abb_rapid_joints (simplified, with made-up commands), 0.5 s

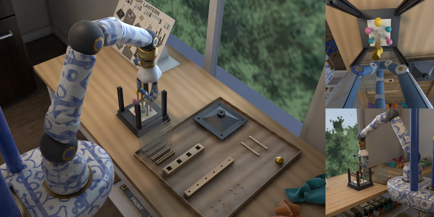R joints -8 22 10 104 -8 56 55, 483 112 168, -1 -6 -100, 84 -54 2, 0, tips 0 -7 147, 7 3 146, -9 6 147. Torso joints 579. Base. Camera -152 -791 1135, 45 58 -68, 79 -61 0
MoveAbsJ [-8.3,22.3,10.3,103.6,-8.4,56.4,55.5], v10, fine, tool0;
g_MoveTo 0.4;
Set_thumb [0.0,-7.0,146.7];
Set_index [6.5,3.0,145.7];
Set_middle [-8.8,5.6,147.1];
Set_torso [578.8];
Set_base [0.0,0.0,0.0];

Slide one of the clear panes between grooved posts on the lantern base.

MoveAbsJ [-6.4,23.0,12.7,104.1,-9.7,55.3,56.6], v20, fine, tool0;
g_MoveTo 3.9;
Set_thumb [0.0,-9.1,147.0];
Set_index [8.6,4.2,146.2];
Set_middle [-10.5,7.1,147.4];
Set_base [0.0,0.1,0.0];
